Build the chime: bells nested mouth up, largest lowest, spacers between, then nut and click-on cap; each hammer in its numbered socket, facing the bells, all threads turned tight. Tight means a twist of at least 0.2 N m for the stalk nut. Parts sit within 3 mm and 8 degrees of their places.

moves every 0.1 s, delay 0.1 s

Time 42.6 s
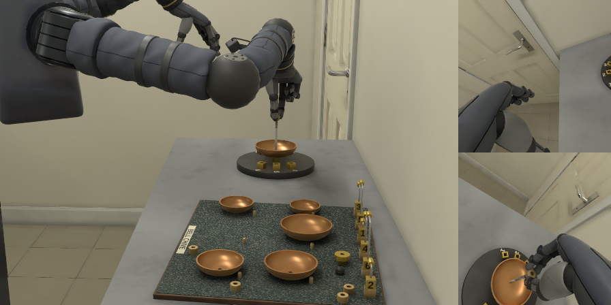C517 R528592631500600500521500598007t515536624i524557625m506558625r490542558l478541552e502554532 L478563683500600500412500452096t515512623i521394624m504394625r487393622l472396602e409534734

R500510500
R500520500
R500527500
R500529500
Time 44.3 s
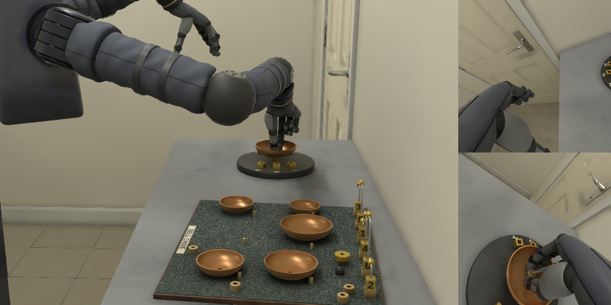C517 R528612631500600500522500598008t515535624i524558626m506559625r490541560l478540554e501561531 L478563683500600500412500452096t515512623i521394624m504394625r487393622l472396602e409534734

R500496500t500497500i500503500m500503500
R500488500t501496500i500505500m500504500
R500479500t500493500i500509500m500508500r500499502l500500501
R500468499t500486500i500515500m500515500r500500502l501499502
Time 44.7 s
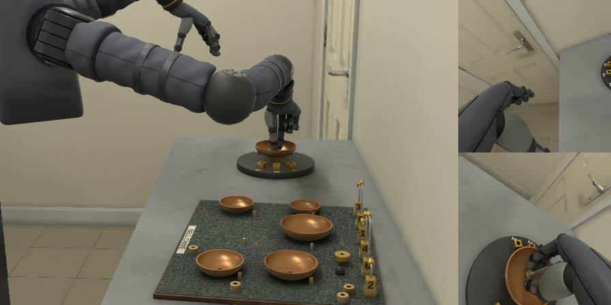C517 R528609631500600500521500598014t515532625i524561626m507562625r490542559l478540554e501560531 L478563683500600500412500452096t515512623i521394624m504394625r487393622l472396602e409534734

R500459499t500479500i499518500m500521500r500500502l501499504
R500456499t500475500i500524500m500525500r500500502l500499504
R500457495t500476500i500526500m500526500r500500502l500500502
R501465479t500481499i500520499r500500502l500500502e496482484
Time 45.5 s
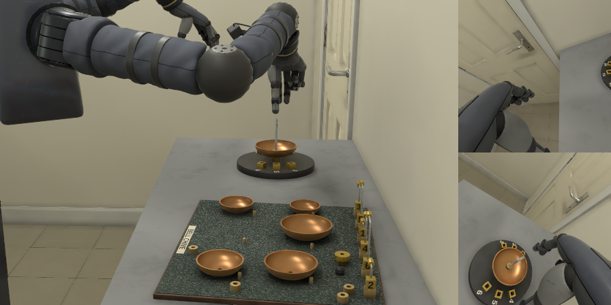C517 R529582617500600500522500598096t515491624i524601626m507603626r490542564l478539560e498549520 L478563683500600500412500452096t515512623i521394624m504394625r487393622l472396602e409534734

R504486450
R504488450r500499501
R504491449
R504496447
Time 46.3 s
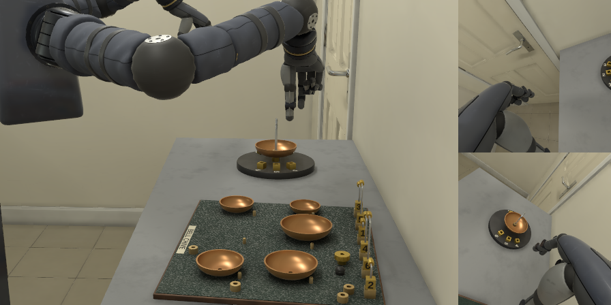C517 R533576573500600500521500598096t515490624i524601626m507603626r490540566l478539560e475541494 L478563683500600500412500453096t515512623i521394624m504394625r487393622l472396602e409534734

R504524454
R504527455
R503528455
R503529455
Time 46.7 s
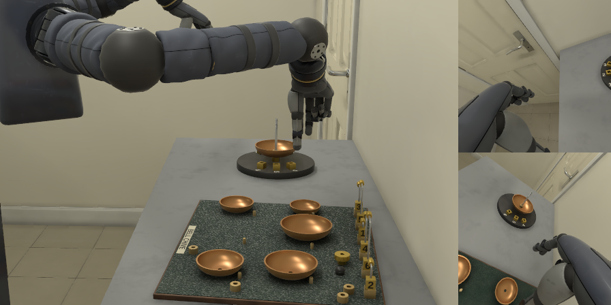C517 R535586553500600500521500598096t515490624i524601626m507603626r490540566l478539560e466538488 L478563683500600500412500452096t515512623i521394624m504394625r487393622l472396602e409534734

R503529456
R504528457
R503526460
R502520468
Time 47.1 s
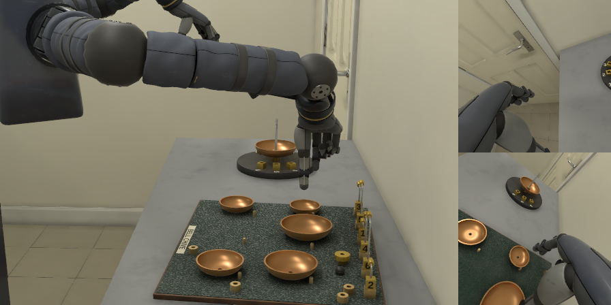C517 R537598534500600500522500598096t515490624i524601626m507603626r490540566l478539560e462535486 L478563683500600500412500452096t515512623i521394624m504394625r487393622l472396602e409534734

R501514478
R501507489
hold
R500500500
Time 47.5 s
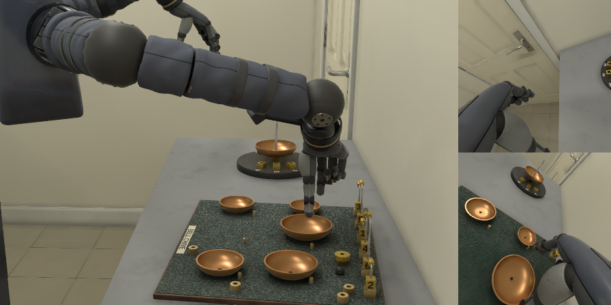C517 R538604524500600500522500598096t515490624i524601626m507603626r490540566l478539560e462536486 L478563683500600500412500452096t515512623i521394624m504394625r487393622l472396602e409534734

hold
R499501500
R496509501
R494517502
R494521502
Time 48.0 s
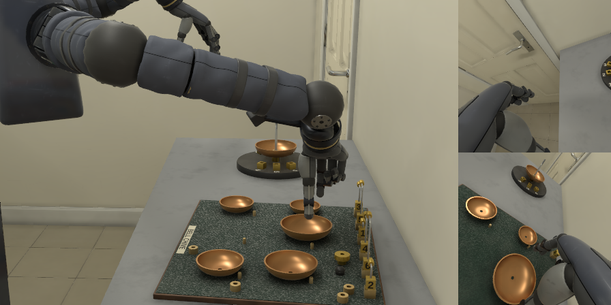C517 R537606524500600500521500598096t515490624i524601626m507603626r490540566l478539560e462536486 L478563683500600500412500452096t515512623i521394624m504394625r487393622l472396602e409534734

R496520502
R498516501
R499512500
R499507500
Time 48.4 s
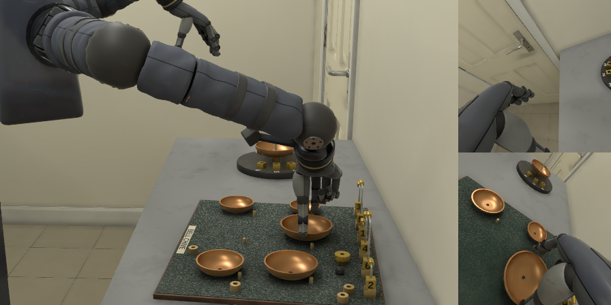C517 R536614525500600500522500598096t515490624i524601626m507603626r490540566l478539560e462536487 L478563683500600500412500452096t515512623i521394624m504394625r487393622l472396602e409534734

hold
hold
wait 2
Rt500506501i500499500m500497500
Rt500513501i500491500m500489500
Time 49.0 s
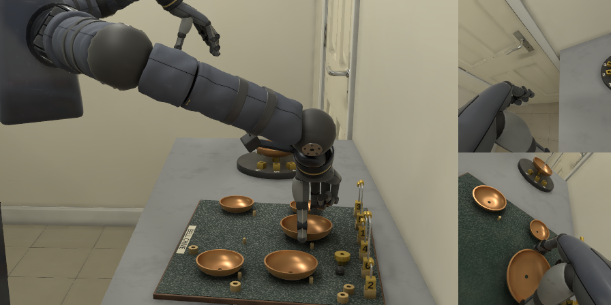C517 R535616525500600500522500598096t515491624i524601626m507603626r490540566l478539560e463537487 L478563683500600500412500452096t515512623i521394624m504394625r487393622l472396602e409534734

Rt500512500i500492499m500489499
Rt500499500i500505499m500502500
Rt500504501i500505500m500503500r500500499l500500499
Rt500509502i499500501m500499500r500500497l501500497
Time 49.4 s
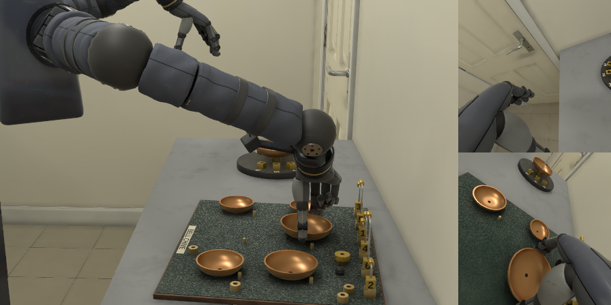C517 R535616524500600500522500598089t515495624i524601626m507598625r490540566l478539560e463537487 L478563683500600500412500452096t515512623i521394624m504394625r487393622l472396602e409534734

Rt500514501i500493501m500493500
Ri500494501r500500497l501501497
Rr500500497l501501497
Rt500510501r500500497
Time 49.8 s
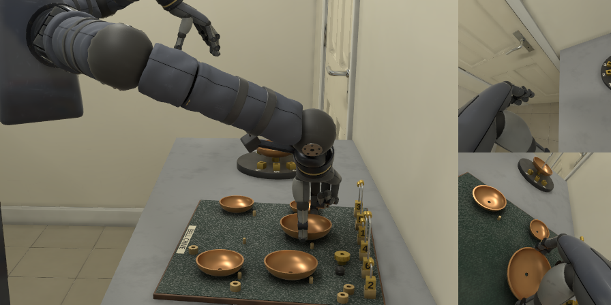C517 R535616524500600500522500598084t515499625i524600626m507597625r490540562l479540556e463537487 L478563683500600500412500452096t515512623i521394624m504394625r487393622l472396602e409534734

Rr500500497l500500498
Rr500500497l500500498
hold
Rr500501498l500501498
R500498501
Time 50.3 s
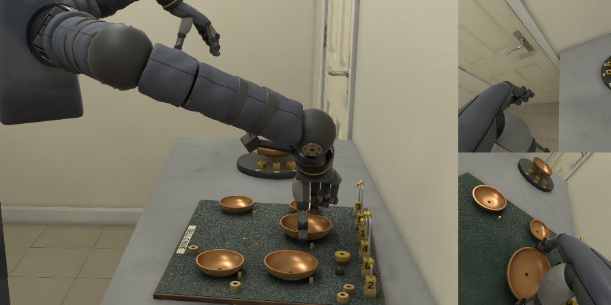C517 R535616525500600500522500598084t515499625i524600626m507597625r491540558l479540553e463537487 L478563683500600500412500452096t515512623i521394624m504394625r487393622l472396602e409534734

hold
Rr499501499l500501499
hold
hold
R500489501r500502499
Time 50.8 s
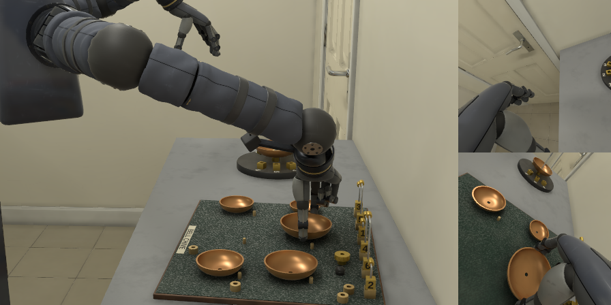C517 R535616525500600500522500598084t515499625i524600626m507597625r490541556l478542551e463537487 L478563683500600500412500452096t515512623i521394624m504394625r487393622l472396602e409534734

R499480506
R498478521
R497481537
R498483547
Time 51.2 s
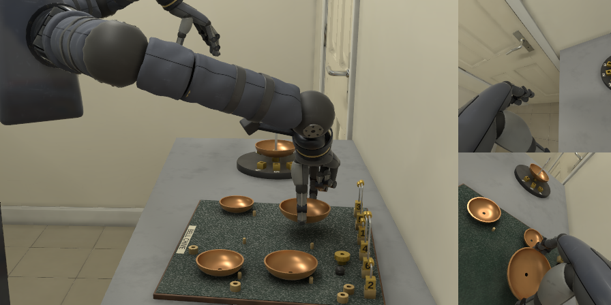C517 R535609530500600500522500598084t515499625i524600626m507597625r490543556l478542551e462535486 L478563682500600500412500452096t515512623i521394624m504394625r487393622l472396602e409534734

R498484550
R497484550
R497484550
R497485550
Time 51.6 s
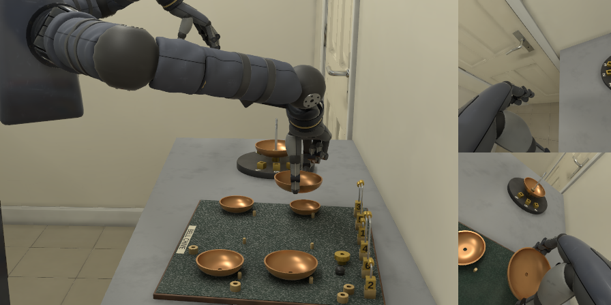C517 R534602551500600500521500598084t515499625i524600626m507597625r490543556l478542551e465537488 L478563683500600500412500452096t515512623i521394624m504394625r487393622l472396602e409534734

R497485550
R497485550
R497484550e524510515
R497484550e526507518
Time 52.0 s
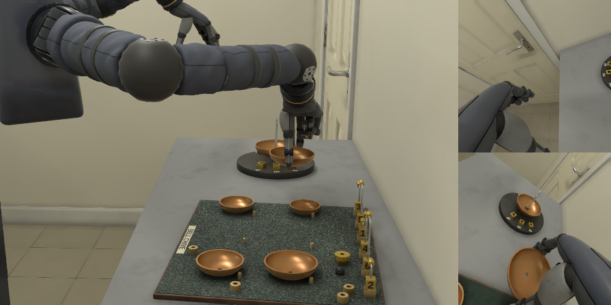C517 R532596573500600500521500598084t515499625i524600626m507597625r490543556l478542551e473542492 L478563683500600500412500452096t515512623i521394624m504394625r487393622l472396602e409534734

R497484549
R497485549
R497485550
R497485550
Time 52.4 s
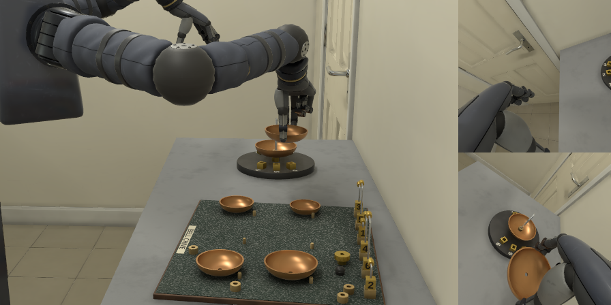C517 R531590594500600500521500598084t515499625i524600626m507597625r490543556l478542551e484546502 L478563683500600500412500452096t515512623i521394624m504394625r487393622l472396602e409534734

R497486550501500499500
R497490550
R497494549
R497498542
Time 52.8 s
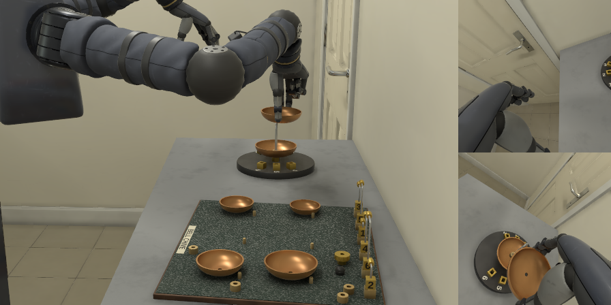C517 R529585615500600500521500598084t515499625i524600626m507597625r490543556l478542551e495548516 L478563683500600500412500452096t515512623i521394624m504394625r487393622l472396602e409534734

R497501534
R498503527e510500521
R498502521
R499501512
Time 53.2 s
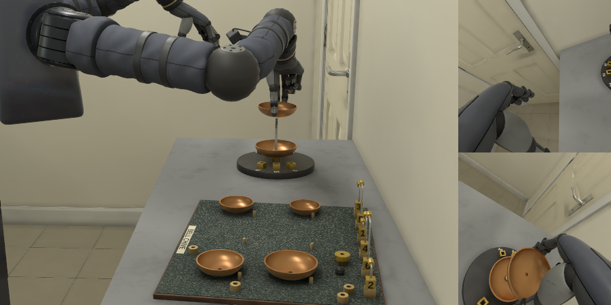C517 R528586629500600500521500598084t515499625i524600626m507597625r490543556l478542551e502550529 L478563683500600500412500452096t515512623i521394624m504394625r487393622l472396602e409534734

hold
hold
R499499499
hold
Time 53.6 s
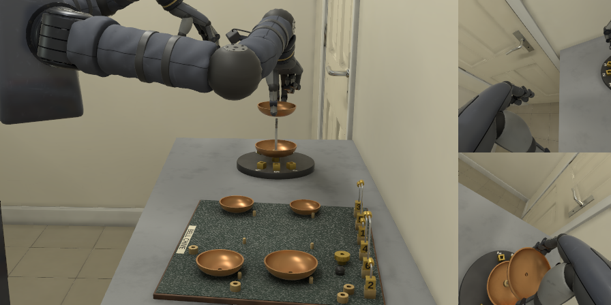C517 R528586631500600500521500598084t515499625i524600626m507597625r490543556l478542551e503550532 L478563683500600500412500452096t515512623i521394624m504394625r487393622l472396602e409534734

hold
R500502499
R500505498
R500506498
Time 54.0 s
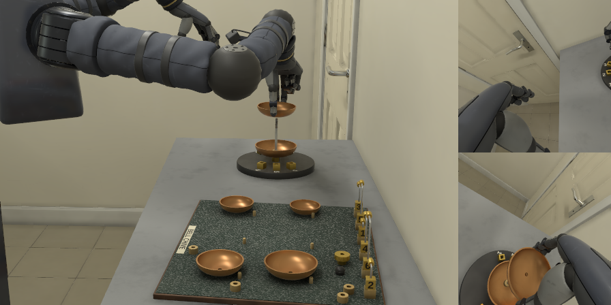C517 R528587631500600500521500598084t515499625i524600626m507597625r490543556l478542551e503550531 L478563683500600500412500452096t515512623i521394624m504394625r487393622l472396602e409534734

R499505499
R499503499
R500501500
hold
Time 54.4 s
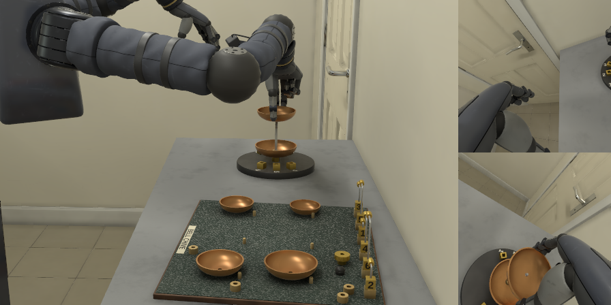C517 R528589630500600500521500598084t515499625i524600626m507597625r490543556l478542551e503551531 L478563683500600500412500452096t515512623i521394624m504394625r487393622l472396602e409534734

hold
R499508500
R499517500
R500523499
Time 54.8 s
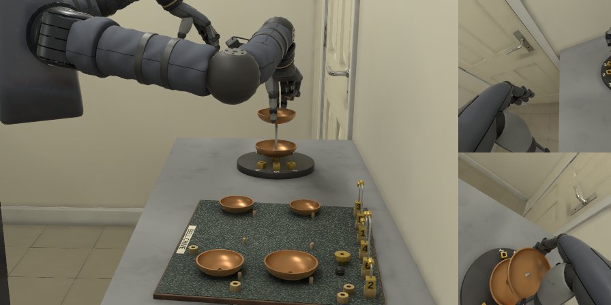C517 R528592631500600500521500598084t515499625i524600626m507597625r490543556l478542551e502551531 L478563683500600500412500452096t515512623i521394624m504394625r487393622l472396602e409534734

R500524500t502510501i499495501
R500525500
R499523500
R499519500
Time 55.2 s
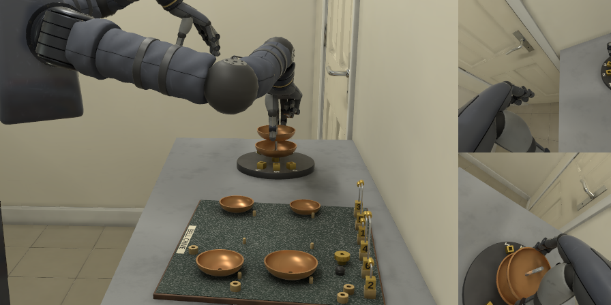C517 R528602630500600500522500598084t516499625i524600626m506597625r490543556l478542551e502556530 L478563683500600500412500452096t515512623i521394624m504394625r487393622l472396602e409534734

R499513500
R499506500t499510501
hold
hold
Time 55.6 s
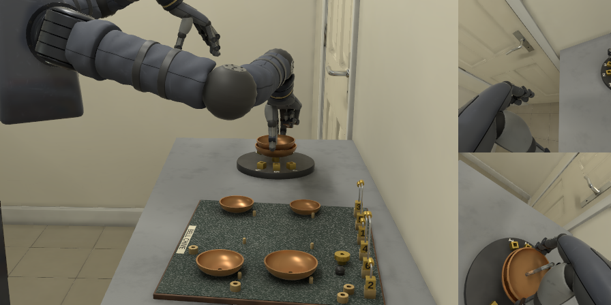C517 R528607631500600500521499598084t515499625i524600626m506597625r490543556l478542551e501558530 L478563683500600500412500452096t515512623i521394624m504394625r487393622l472396602e409534734

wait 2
R500499500t500505500i500498500m500497500
R500498500t501500500i500500501m500499500
Rt500499500i500502500m500502500
R500497500t500497500i500501500m500503500
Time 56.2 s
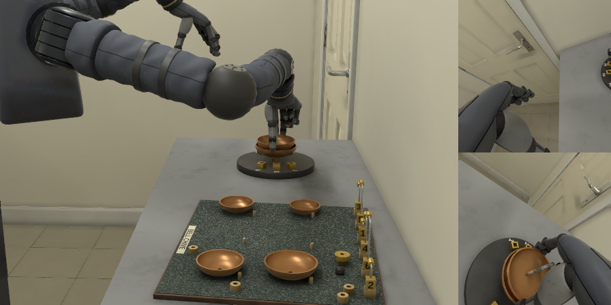C517 R528607630500600500521500598086t515498624i524600626m506597625r490543556l478542551e501558530 L478563683500600500412500452096t515512623i521394624m504394625r487393622l472396602e409534734

R500495500t500497500i500503499m500504500
R500493500t500497500m500503500
R499492500i499500500
R499491500t500497500i500499501m500502500r500499502l500499501
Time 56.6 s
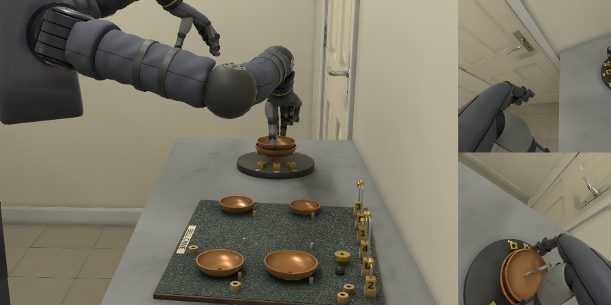C517 R528605631500600500521500598093t515494624i524603625m506601625r490543556l478542551e501558531 L478563683500600500412500452096t515512623i521394624m504394625r487393622l472396602e409534734

Rr500498506l501498505
Rt500498500r500499505l500499504
Rt500499500i500501500r500499503l500499503
Rr500500502l500500502
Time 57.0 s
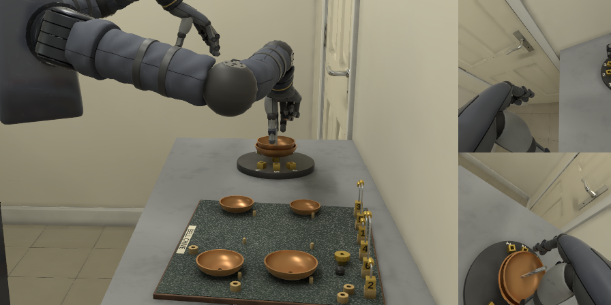C517 R528603631500600500521499598096t515491624i524601626m506603625r490541560l479540555e501557530 L478563683500600500412500452096t515512623i521394624m504394625r487393622l472396602e409534734

Ri500502499r500500502
Rr500500502l500500502
Rr500500502
Rr500500502l500500502
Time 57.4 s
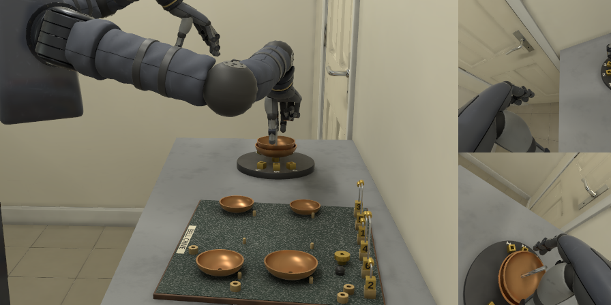C517 R528603631500600500521500598096t515491624i524602625m506603625r490541563l478540557e501557530 L478563683500600500412500452096t515512623i521394624m504394625r487393622l472396602e409534734

Rr500500502
Rl501500501
Rr500499501
Rr500499501
R500494499t500509501i500490501m500492500l500499501
R500482499t500513501i500486501m500489500e502490500
R500469499t500511500i500488500m500489500e503485500
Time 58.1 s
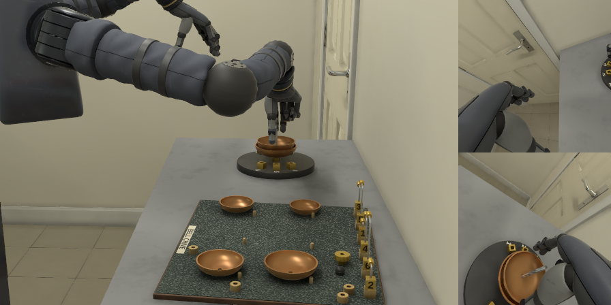C517 R528602630500600500521500598092t515493625i524600625m506601626r490540566l479539559e501556530 L478563683500600500412500452096t515512623i521394624m504394625r487393622l472396602e409534734

R499460498t500508499i500491499m500488500e503483500
R495464486499499500500t500509500i500490500m500488500
R489478467500497500500t500511500i500488500m500488500
R484491453500496501500t500511500i500488500m500488500
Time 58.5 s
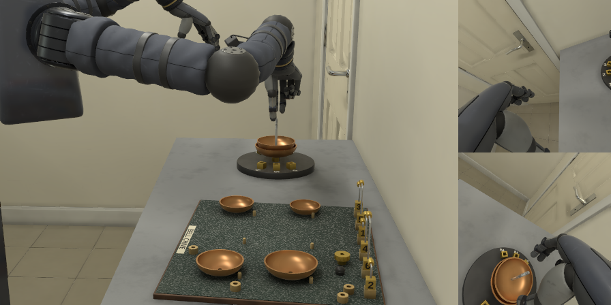C517 R527588628501600500521500598062t515508625i524584625m506585626r490540566l478539560e502550528 L478563683500600500412500452096t515512623i521394624m504394625r487393622l472396602e409534734

R483497447500496501500t500509500i500488500m500488500
R482499447500495500500t500509500i500495500m500489500
R482501449500495500500t500510500i500494500m500494500
R482501449499496501500t500501499i500497499m500498499
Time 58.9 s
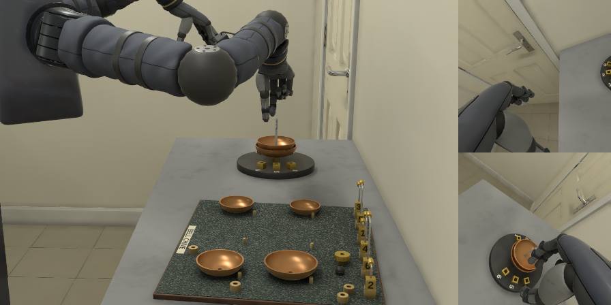C517 R521585607501600500515499599035t515520625i524570626m506570626r490540566l478539560e491547509 L478563682500600500412500453096t515512623i521394624m504394625r487393622l472396602e409534734

R483500448499496501500t500505498i500494499m500496498r500500498l501501498
R483501448500496501500t500502500i500499500m500499500r499500500l501500500
R483502449500495501500t500506499i500499500m500498500r500500499l500500499
R483504449500495500500t501509498i500497499m500497499r500500497l500500498
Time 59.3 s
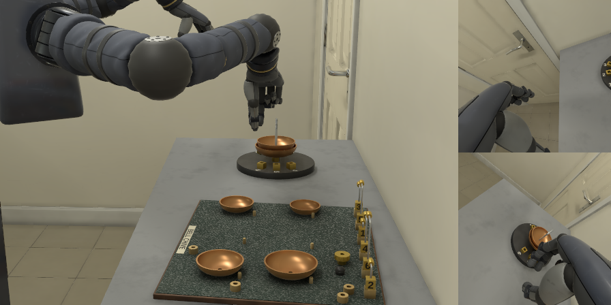C517 R513586585500600500509500600024t515526624i524565625m506565624r490540565l479539559e473541493 L478563683500600500412500452096t515512623i521394624m504394625r487393622l472396602e409534734

R483507449499496500500t500500501i500501500m500501500r500500501l500500501
R483510449499496501500m500502501e454485482
R483512450500496501500r500500502
R484514450500496500500
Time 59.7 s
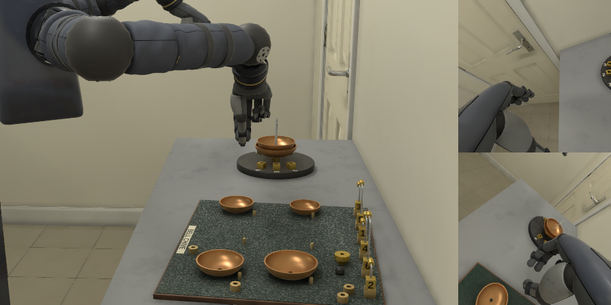C517 R506588563500600500503500600022t515529624i524565625m506565625r490540566l479539559e454533483 L478563683500600500412500452096t515512623i521394624m504394625r487393622l472396602e409534734

R484516450499496500500
R483517451499495500500
R484517452500495500500
R484517452500496501500
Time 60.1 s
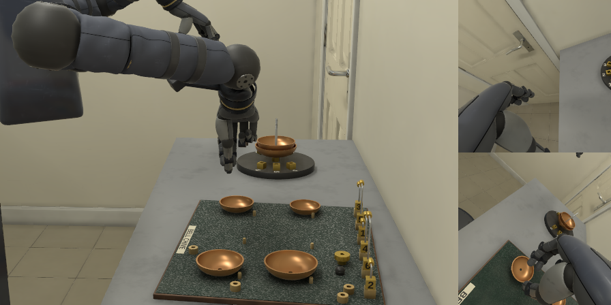C517 R500595542500600500497500600024t515527625i524566625m506566625r490540566l479539560e437528480 L478563683500600500412500452096t515512623i521394624m504394625r487393622l472396602e409534734

R484517451499496501500
R484517452499496500500
R484517453499496500500
R486514460500496500500
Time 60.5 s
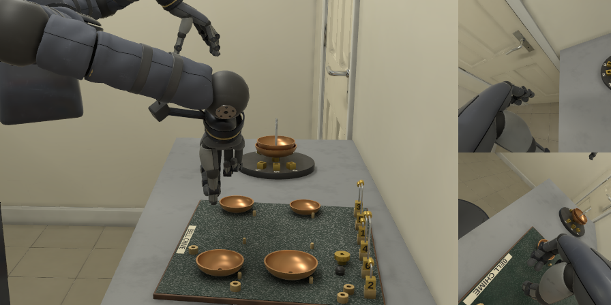C517 R493602521500600500491500600024t515527625i524566625m506566625r490540566l479539560e428527479 L478563683500600500412500453096t515512623i521394624m504394625r487393622l472396602e409534734

R490511469500497500500
R494507481
hold
R499500499
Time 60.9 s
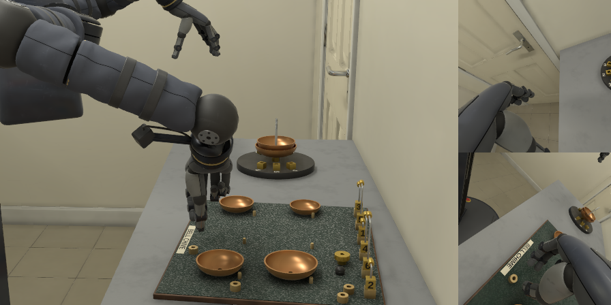C517 R489607507500600501487499599024t515527625i524566625m506566625r490540566l479539560e424528479 L478563683500600500412500452096t515512623i521394624m504394625r487393622l472396602e409534734

hold
hold
R498507500
R496515499
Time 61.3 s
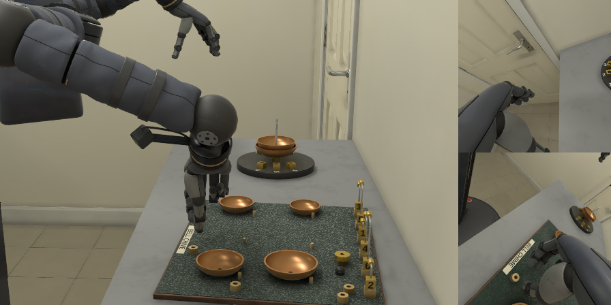C517 R488607507500600500487500599024t515527625i524566625m506566625r490540566l479539560e424528479 L478563683500600500412500452096t515512623i521394624m504394625r487393622l472396602e409534734

R495520499
R496521499
R497518500
R499513500
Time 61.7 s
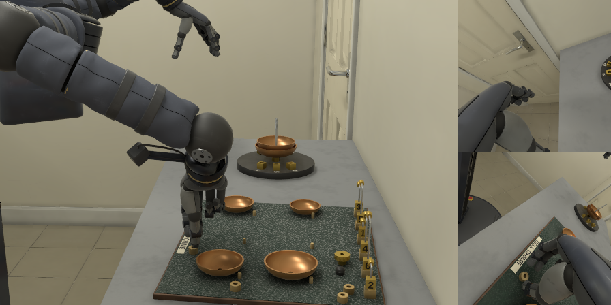C517 R487615506500600500487500599024t515527625i524566625m506566625r490540566l479539560e425529479 L478563683500600500412500452096t515512623i521394624m504394625r487393622l472396602e409534734

R500507500
hold
hold
Rt500506499i500497500m500496500
Rt500507499i500496500m500495500
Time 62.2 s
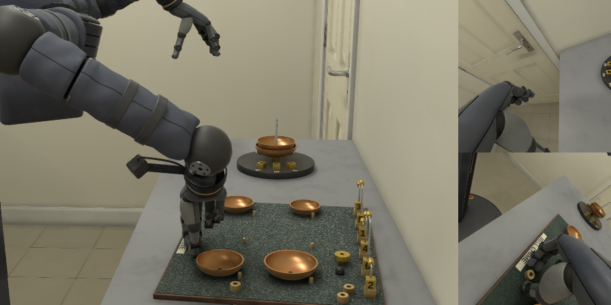C517 R486618506500600500487500599024t515527625i524566625m506566625r490540566l479539560e427530479 L478563683500600500412500452096t515512623i521394624m504394625r487393622l472396602e409534734

Rt500506500m500495500
Rt500504500i500496500m500495500
Rt500503500i500496500m500495500
Rt500504500i500496500m500495500
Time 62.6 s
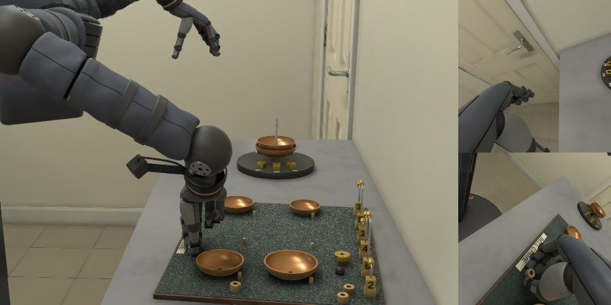C517 R486618506500600500487500599012t515534624i524562625m506560625r490540566l479539560e427530479 L478563683500600500412500452096t515512623i521394624m504394625r487393622l472396602e409534734

Rt500501500i500501500m500499500
Rt500506498i500499499m500498498r500500499l500500499
Rt500508497i499497499m500497498r500500497l501500497
Rt500506498i499497499
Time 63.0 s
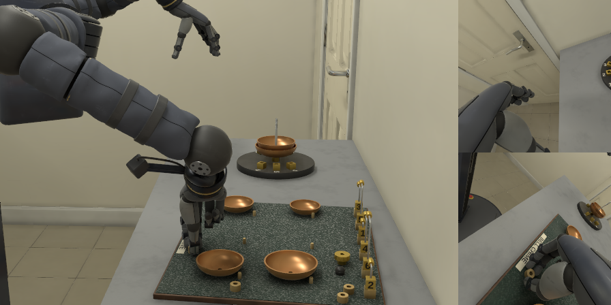C517 R486618506500600500487500599010t515535625i524561625m506558626r490540566l479539560e427530479 L478563683500600500412500452096t515512623i521394624m504394625r487393622l472396602e409534734

Ri499496500r500500497l501500497
Ri500496499r500500497l500500497
Rr500500497
R500498501
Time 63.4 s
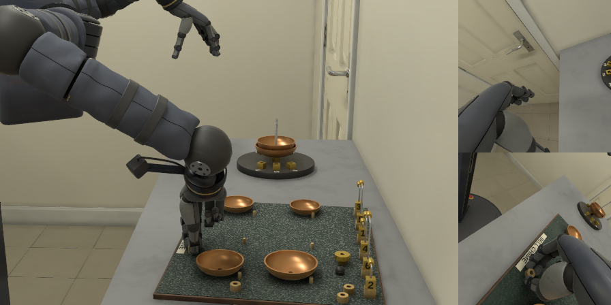C517 R486618506500600500487500599008t516536624i524560626m506558625r490540562l479539556e427530479 L478563683500600500412500452096t515512623i521394624m504394625r487393622l472396602e409534734

R501489503t500506498m500496499r500501498l500501498
R502480507
R507480523500502500500t500507498
R513485539500503500500r500501499l500501499
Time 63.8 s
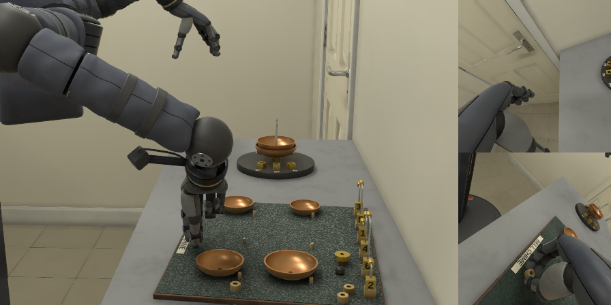C517 R487614508500600500487500599008t516536624i524559625m507557626r490540559l479540553e425529479 L478563683500600500412500452096t515512623i521394624m504394625r487393622l472396602e409534734

R517488549500504500500
R519489551500505500500
R518489551500505500500i499497499r499501499
R517489551500504500500
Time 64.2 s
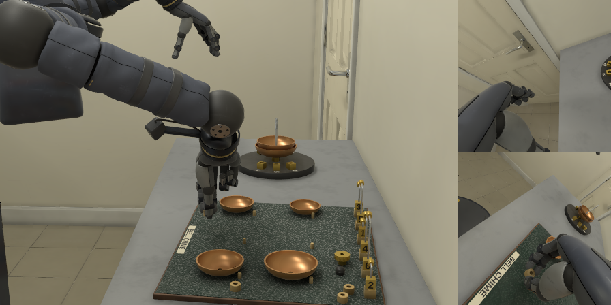C517 R493608527500600500493500600008t516536624i524560625m507557626r490541558l478541553e431528479 L478563683500600500412500452096t515512623i521394624m504394625r487393622l472396602e409534734

R517488551501504500500
R518488551501504500500
R518489551500505500500
R518489551500505499500
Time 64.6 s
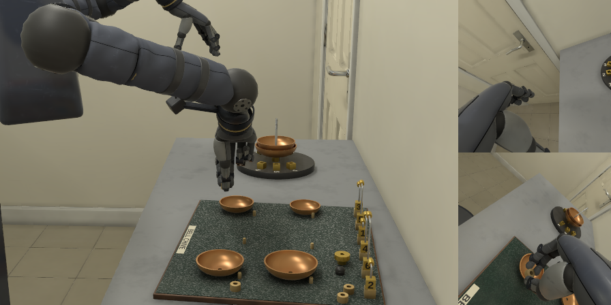C517 R500603548500600500498500600008t516536624i524560625m507557626r490542558l478541552e444530481 L478563683500600500412500452096t515512623i521394624m504394625r487393622l472396602e409534734

R517488551501505499500
R517488550501504500500
R518488551500504500500
R518488551500505500500
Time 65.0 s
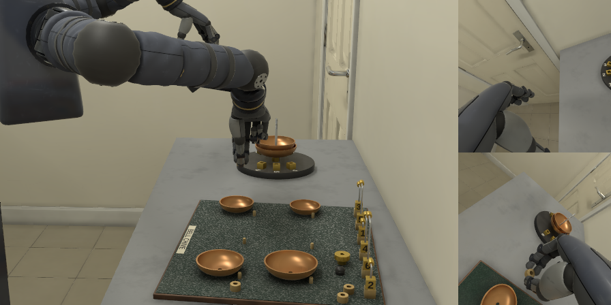C517 R508599570500600500505500600008t516536624i524560625m507557626r490542558l478541552e461536486 L478563683500600500412500452096t515512623i521394624m504394625r487393622l472396602e409534734

R518488551500505500500
R518488551501505499500e542513530
R517488551501505499500
R517488550500505500500
